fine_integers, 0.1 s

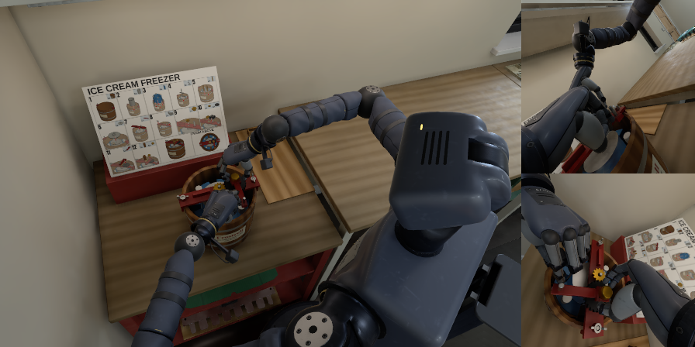R 527 -69 251, -1 -1 -100, 79 62 -1, 35, tips 14 22 124, 24 72 125, 6 72 126, -10 40 66, -22 39 59. L 461 -8 238, 14 -66 -74, -16 72 -67, 0, tips 21 -44 80, 17 -48 125, 6 -44 74, -10 -40 67, -22 -39 60. Base. Camera 101 396 1063, 36 -51 -78, -76 -64 6
52738,-6911,25105,-13699,-28234,210,3537,1442,2169,12419,2418,7211,12536,605,7201,12557,-990,4006,6605,-2158,3899,5889,46098,-777,23781,-3176,28442,-10999,0,2117,-4391,8027,1717,-4788,12454,598,-4384,7428,-953,-4019,6650,-2178,-3875,5994,0,0,0

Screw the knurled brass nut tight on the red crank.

52950,-6818,25191,-8329,-30277,25,3518,1432,2198,12420,2419,7204,12538,602,7182,12551,-1026,4021,6522,-2118,3889,5849,46183,-784,23479,-3197,28472,-10968,0,2169,-4456,8067,1731,-4609,12429,628,-4338,7483,-951,-4019,6640,-2241,-3881,6051,-1,-1,0
